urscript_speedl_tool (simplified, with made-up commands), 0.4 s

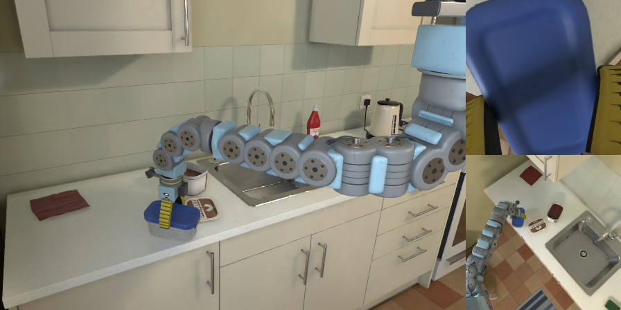R -182 594 970, -4 99 13, 26 -12 96, 90. Base. Camera 658, 1 37 93, 100 -1 0

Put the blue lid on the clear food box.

speedl(in_tool([0.004, 0.002, 0.008, 0.09, -0.05, 0.00]), a=5)
rq_move(28)
set_base([0.000, 0.000, 0.000])
